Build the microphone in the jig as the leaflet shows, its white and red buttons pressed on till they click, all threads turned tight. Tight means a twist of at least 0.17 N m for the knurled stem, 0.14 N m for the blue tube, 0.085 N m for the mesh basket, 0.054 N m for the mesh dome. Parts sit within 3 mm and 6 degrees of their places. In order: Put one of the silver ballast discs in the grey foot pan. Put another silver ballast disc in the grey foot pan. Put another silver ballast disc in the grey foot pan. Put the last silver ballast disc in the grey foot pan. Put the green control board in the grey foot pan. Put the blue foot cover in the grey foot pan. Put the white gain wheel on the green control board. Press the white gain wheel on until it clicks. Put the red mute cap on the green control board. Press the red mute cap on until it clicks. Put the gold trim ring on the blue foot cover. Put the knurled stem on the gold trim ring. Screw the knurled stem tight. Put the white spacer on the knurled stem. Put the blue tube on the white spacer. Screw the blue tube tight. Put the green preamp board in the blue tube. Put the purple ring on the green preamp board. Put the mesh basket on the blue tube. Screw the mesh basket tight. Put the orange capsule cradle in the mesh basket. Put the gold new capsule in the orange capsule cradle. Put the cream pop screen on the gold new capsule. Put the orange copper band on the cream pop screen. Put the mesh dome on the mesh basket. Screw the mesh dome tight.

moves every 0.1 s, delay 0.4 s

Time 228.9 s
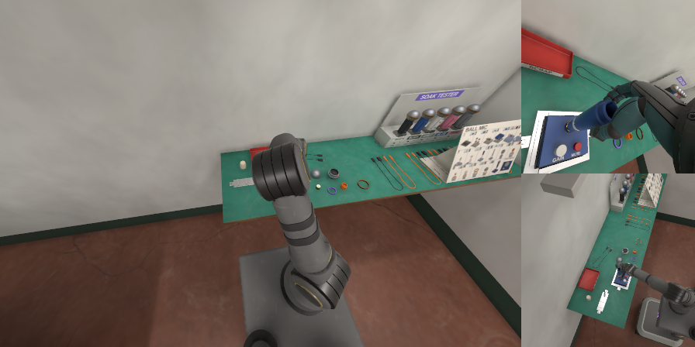C551 R541647386501600499540500592049t513508605i520570605m505570606e517555300

R500499501500472500500
R500499501500468500500
R500499501500463501500
R500499501500455501500
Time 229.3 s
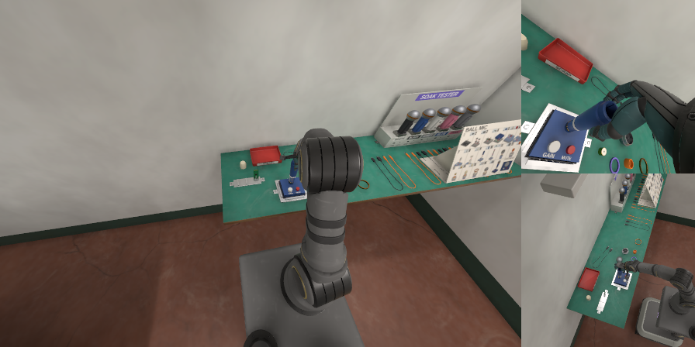C551 R541647386501600500508500600049t513508605i520570605m505570606e534552299

R500499500500448501500
R500500500500442501500
R500500500500439501500
R500501500499438501500
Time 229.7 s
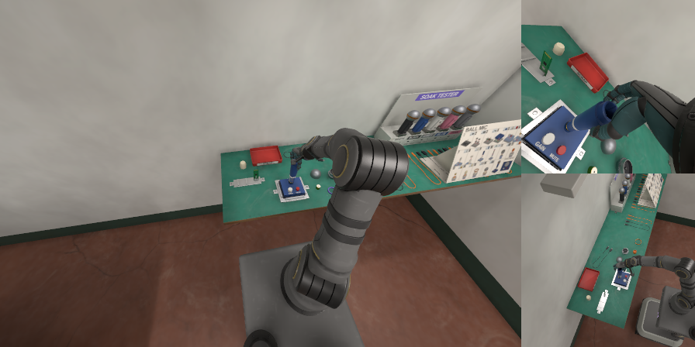C551 R541647387501600500466501594049t513508605i520570605m505570606e549554300

R501501499499439500500
R501501499499444500500
R500500499499451500500
R500500499499462500500
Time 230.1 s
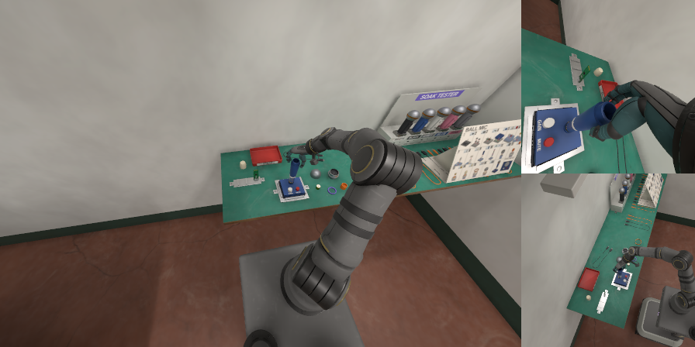C551 R540646387501600501411500545049t513508605i520570605m505570606e560565310

R500500499500473500500
R500500499500485500500
hold
R500499500
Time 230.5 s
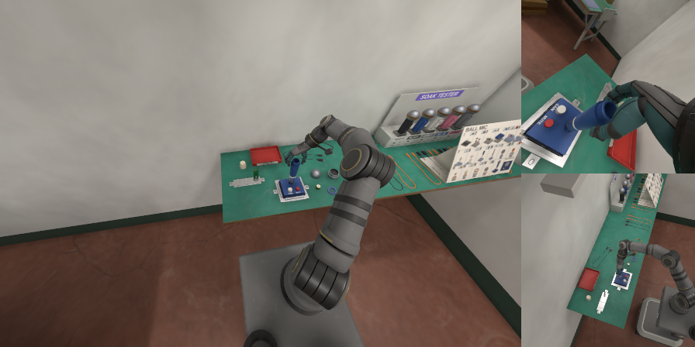C551 R540647386500600500403500477049t513508605i520570605m505570606e560579321

hold
hold
hold
hold
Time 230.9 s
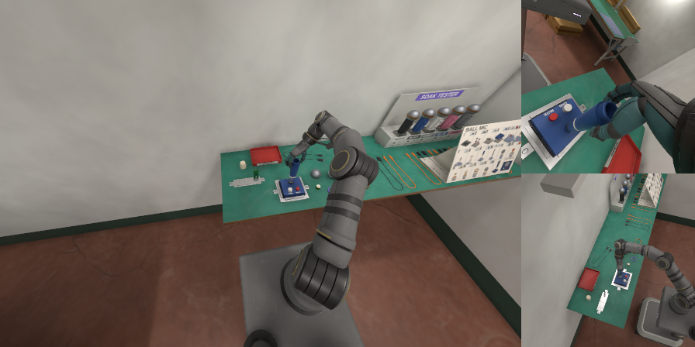C551 R540647386500600500409500460049t513508605i520570605m505570606e558582324

hold
R499500500
hold
hold
R500499500
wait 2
Rt500505500i500495500m500495500
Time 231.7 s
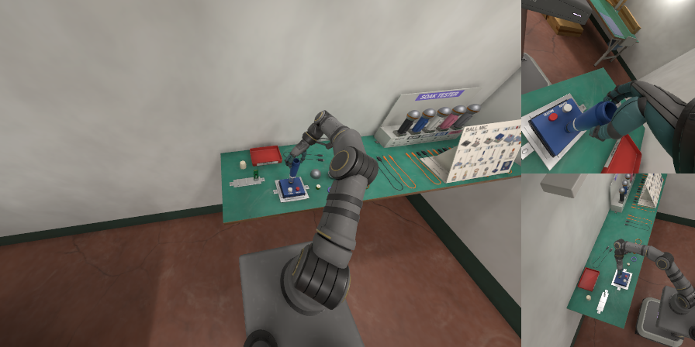C551 R540647386500600500408500460049t513508605i520570605m505570606e558582324

R500500500500499500500
Rt500505500i500495500m500495500
Rt500504500i500495500m500494500
Rt500504500i500495500m500494500
Rt500499500i500495500m500494500
R500499500500507500500t500502499i499500500m500499499
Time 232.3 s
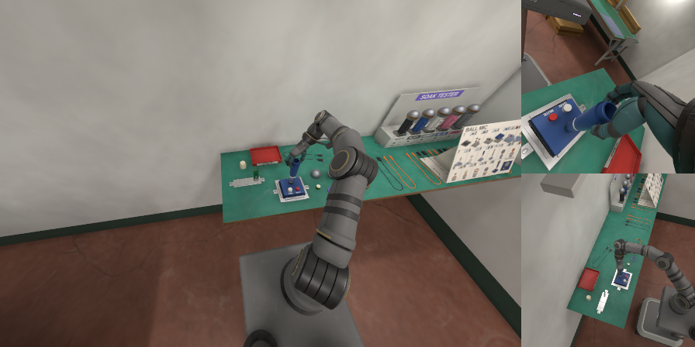C551 R540647386500600500409500459040t513512605i520565605m505566606e558582324

R500499500500517500500t500507499i499499500m500498499
R500499500500530500500t501512498i499498499m500497498
R500500500500540500500t501510499i500496500m500495499
R500499500500550500500t501510499i500495500m500494499e501461469
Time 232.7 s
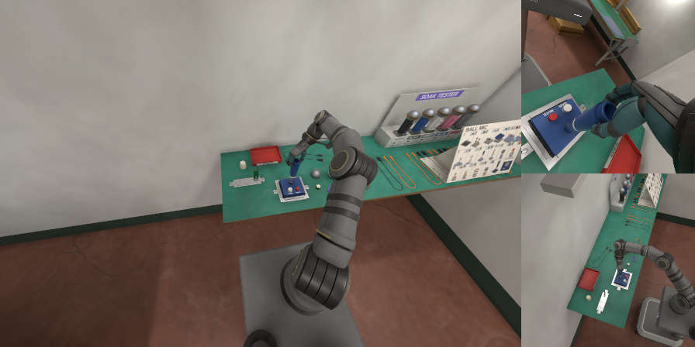C551 R540646386500600500408500461037t513512605i520562605m505562606e558582323

R500499501500557500500
R500499501500560500500i499496499
R500500500501561500500
R501500500501560500500
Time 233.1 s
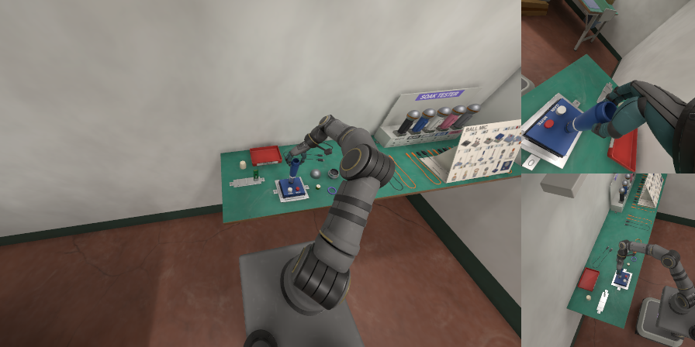C551 R540647386500600500400500507035t513514604i520562606m506562605e561571315

R501500500500558500500
R501500500500552500500
R500501500500545499500
R500501500500537499500
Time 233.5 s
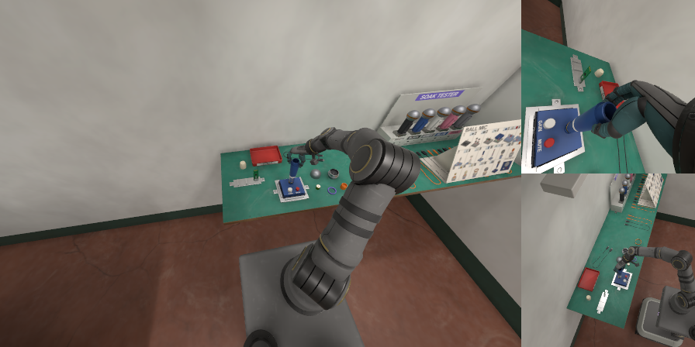C551 R540647387500600500435500576035t512514605i520561605m506561606e554558303

R500500501500531499500
R500501501500528500500
R500501500500526500500
R500501500500526499500
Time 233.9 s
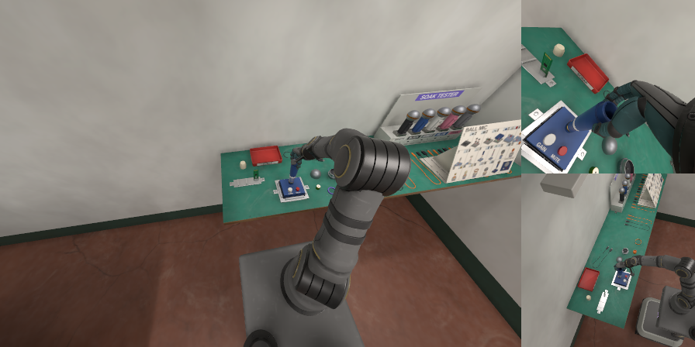C551 R541647386500600500490500600035t512514605i520562605m506562606e541552299

R500501500500526499500
R500501501499527499500
R500501501499529499500
R501500500499535498500
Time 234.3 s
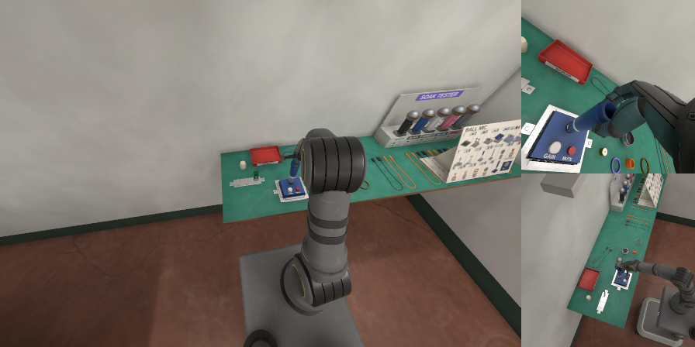C551 R541647386499600500525500597035t512514605i520562605m506562606e525552299

R500500500500541498500e438544506
R500500501500549499500
R500500501500555499500
R500500500500559499500
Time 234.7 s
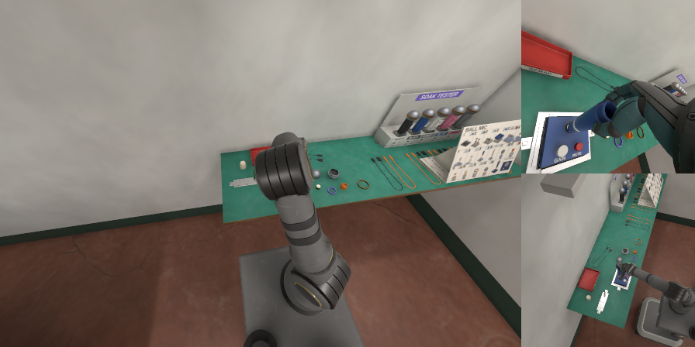C551 R541647386499600500560501580035t513514605i520562605m506562606e505560300

R500500500500560499500
R501500500500556500500
R501501500499550500500
R501500499499539500500
